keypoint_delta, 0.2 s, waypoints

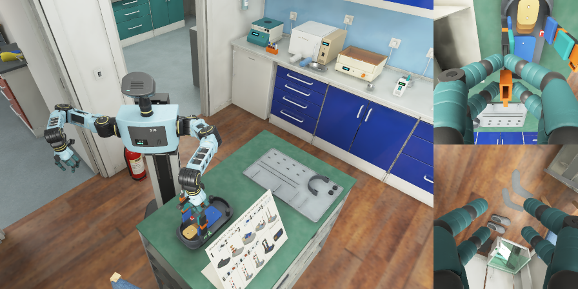R -774 1081 1023, 0 100 0, 97 0 -25, 37, tips 19 -27 132, 19 27 131, -19 27 131, -19 -27 131. L -82 1001 714, 10 99 12, -73 -1 69, 0, tips 18 5 130, 19 -9 130, -19 -13 131, -19 13 131. Base. Camera 1314, 0 67 74, 100 1 0

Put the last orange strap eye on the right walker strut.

R500500500496500501504500499i500500500m500500500r500500500 L500515499497499504504499498t500498500i500503499m500506497r500494498 B500500500
